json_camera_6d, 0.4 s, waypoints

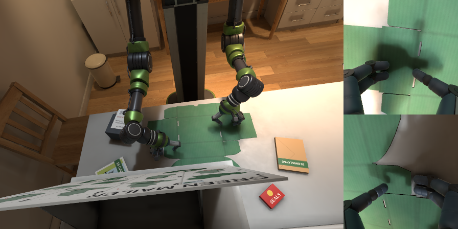R -16 171 854, 33 51 79, -94 20 26, 47, tips 0 -33 129, 12 32 130, -12 32 130. L 270 47 881, 13 68 72, -99 11 8, 43, tips 0 31 129, 12 -30 130, -12 -30 131. Base. Camera 806, -12 -54 -83
{"right": {"position": [-0.016, 0.171, 0.854], "rotation": [0.022, 0.836, -0.549, -0.944, 0.197, 0.263], "gripper": 0.047, "thumb": [0.000, -0.033, 0.129], "index": [0.012, 0.032, 0.130], "middle": [-0.012, 0.032, 0.130]}, "left": {"position": [0.270, 0.047, 0.881], "rotation": [0.023, 0.721, -0.692, -0.991, 0.107, 0.079], "gripper": 0.043, "thumb": [0.000, 0.031, 0.129], "index": [0.012, -0.030, 0.130], "middle": [-0.012, -0.030, 0.131]}, "base": [0.000, 0.000, 0.000]}

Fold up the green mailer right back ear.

{"right": {"position": [0.008, 0.169, 0.852], "rotation": [0.022, 0.836, -0.548, -0.944, 0.197, 0.263], "gripper": 0.048, "thumb": [0.000, -0.033, 0.129], "index": [0.012, 0.032, 0.130], "middle": [-0.012, 0.032, 0.130]}, "left": {"position": [0.270, 0.047, 0.881], "rotation": [0.023, 0.722, -0.692, -0.991, 0.107, 0.079], "gripper": 0.043, "thumb": [0.000, 0.031, 0.129], "index": [0.012, -0.030, 0.130], "middle": [-0.012, -0.029, 0.130]}, "base": [0.000, 0.000, 0.000]}
